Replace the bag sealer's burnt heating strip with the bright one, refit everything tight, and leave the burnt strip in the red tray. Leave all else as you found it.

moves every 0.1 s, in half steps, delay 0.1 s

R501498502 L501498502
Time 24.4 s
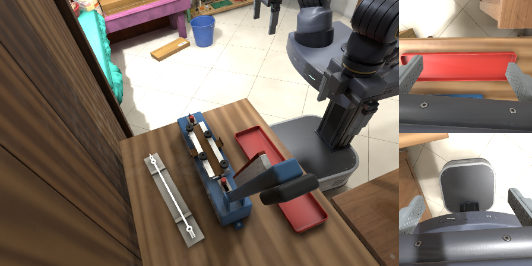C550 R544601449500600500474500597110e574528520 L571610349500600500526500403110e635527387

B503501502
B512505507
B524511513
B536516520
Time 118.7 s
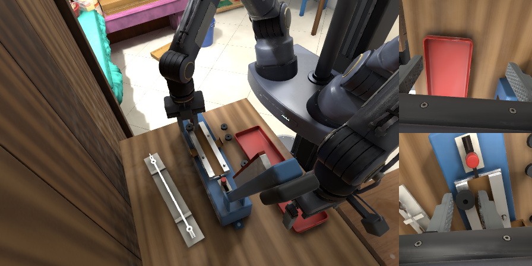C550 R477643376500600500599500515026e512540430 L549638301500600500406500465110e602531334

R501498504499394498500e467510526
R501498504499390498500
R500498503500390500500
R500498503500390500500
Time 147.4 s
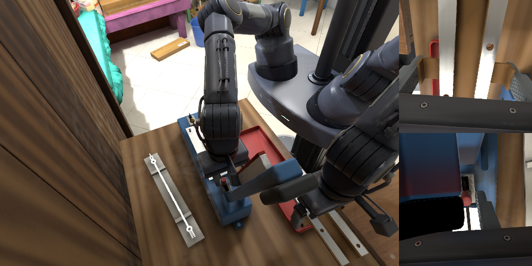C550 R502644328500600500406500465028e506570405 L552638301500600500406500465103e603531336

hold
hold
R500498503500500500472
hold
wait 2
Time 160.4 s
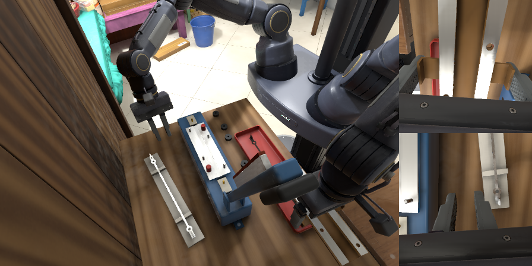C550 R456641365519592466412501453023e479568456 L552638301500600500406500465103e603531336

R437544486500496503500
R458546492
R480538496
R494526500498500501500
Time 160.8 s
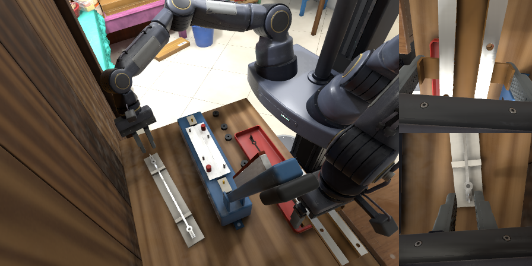C550 R443651363519592467413500451023e475581447 L552638301500600500406500465103e603531336

R500512503
R501502502
hold
hold
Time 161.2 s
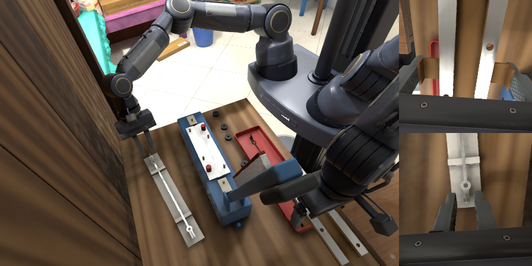C550 R443654363519592466413500451023e475583446 L552638301500600500406500465103e603531336

hold
R501514502
R500528503
R500532503
R501522502
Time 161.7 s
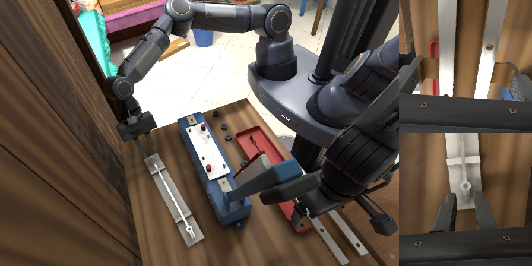C550 R443657362519592466413500451023e474585446 L552638301500600500406500465103e603531336

R501510502
hold
hold
R501498502500500500497
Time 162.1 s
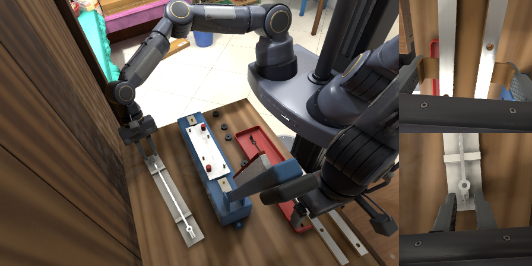C550 R443660363519592466413500451023e474586446 L552638301500600500406500465103e603531336

hold
hold
hold
R503498503500500500497
hold
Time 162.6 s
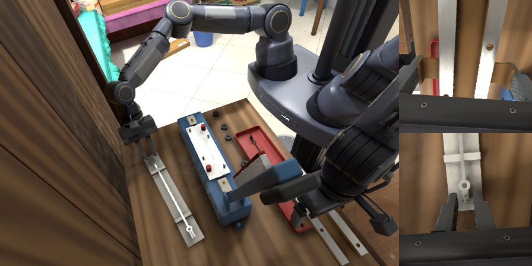C550 R443660362519592466413500451017e474586446 L552638301500600500406500465103e603531336

R501498502500500500497
hold
R501498502500500500497
hold
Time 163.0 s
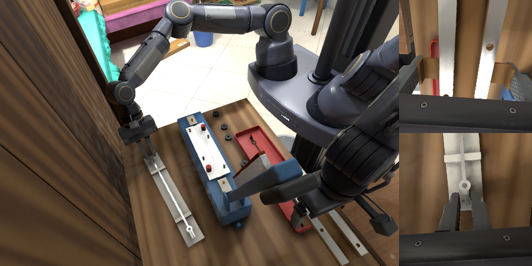C550 R443660363519592467413500451011e474586445 L552638301500600500406500465103e603531336

R501498502500500500497
hold
R501500502499500498497
hold
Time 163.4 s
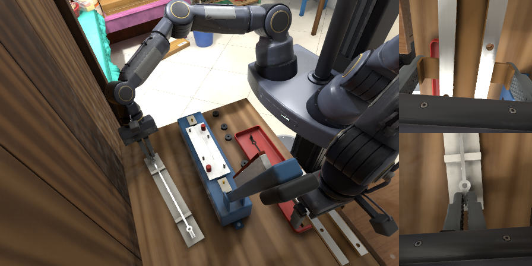C550 R443660362519592467413500451006e474586445 L552638301500600500406500465103e603531336

hold
hold
R501480502
R501462502
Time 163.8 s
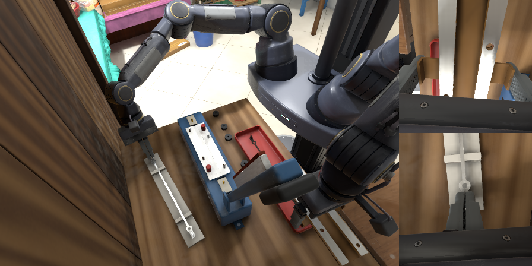C550 R443660363520592466413501451001e474587446 L552638301500600500406500465103e603531336

R501454502
R503462503
R501476502
hold
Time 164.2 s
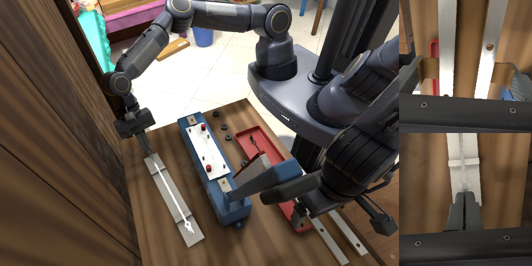C550 R443652362520592466413500451001e475582446 L552638301500600500406500465103e603531336

hold
hold
R504480507498502501500e497496508
R508464515
R523454535500506500500
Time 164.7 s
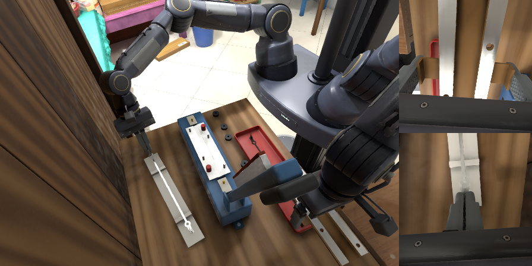C550 R443650363519592466413500451001e475581447 L552638301500600500406500465103e603531336

R540452555500510500500
R548454570500512500500
R555456574500512500500
R565464571500512500500
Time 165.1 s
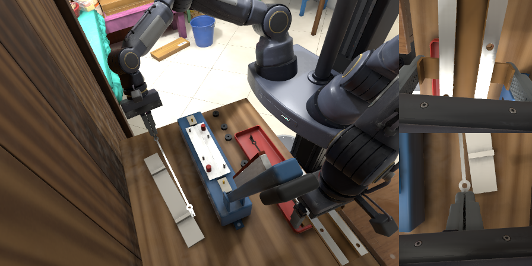C550 R450640373516592465410500457001e478569461 L552638301500600500406500465103e603531336

R574472566500510500500
R580482555
R581492543500502497500
R570504531500502497500e526476530
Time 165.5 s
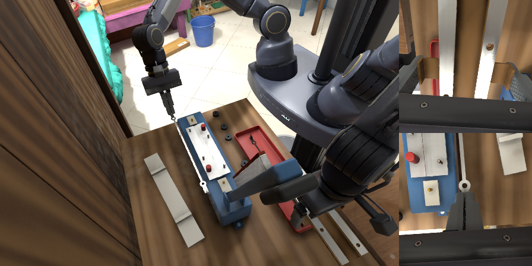C550 R466634387513592463407499464001e487554476 L552638301500600500406500465103e603531336

R551514522e514488519
R529520512e502498506
R512520505e494506500
R504512502
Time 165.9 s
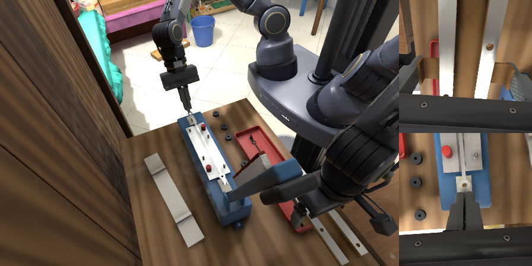C550 R477637392514592463406500465001e492550481 L552638301500600500406500465103e603531336

R501504502
hold
hold
hold
R501502502
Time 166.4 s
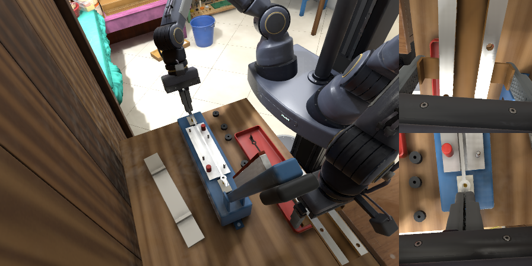C550 R477639392514592464406500465001e491551481 L552638301500600500406500465103e603531336

R500506500
R500508500
R501508502
R501510502
